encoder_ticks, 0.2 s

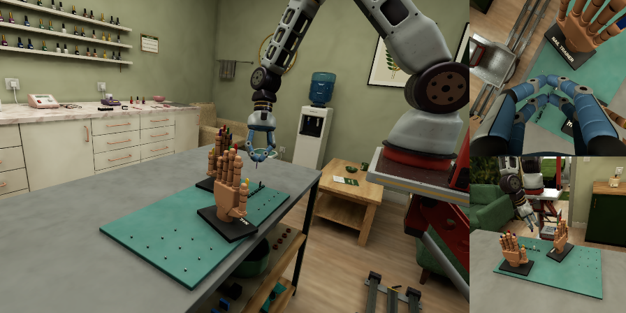R joints -11 37 121 35 33 -51, 599 158 178, -17 29 -94, 86 50 0, 0, tips 18 -8 146, 18 5 146, -18 8 146, -18 -7 146. Torso joints 557. Camera 269 859 412, 49 -82 -30, -84 -53 9
1927,2474,3428,2450,2426,1463,0,18,-8,146,18,5,146,-18,8,146,-18,-7,146,557

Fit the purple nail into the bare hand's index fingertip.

1875,2451,3401,2390,2487,1466,0,18,-5,145,18,1,144,-18,4,145,-18,-3,145,557
